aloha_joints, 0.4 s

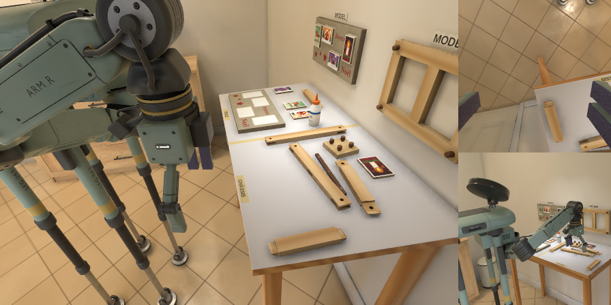R joints 105 108 -62 101 115 -112 5, 497 -334 209, 0 0 -100, 0 100 0, 120. Torso joints 560. Base. Camera 616 -594 478, -16 80 -58, 99 12 -10
[1.840, 1.891, -1.087, 1.767, 2.009, -1.950, 0.093, 1.00, 0.560, 0.000, 0.000, 0.000]

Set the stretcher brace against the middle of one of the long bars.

[1.840, 1.890, -1.088, 1.765, 2.009, -1.950, 0.091, 1.00, 0.560, 0.011, 0.054, 0.000]
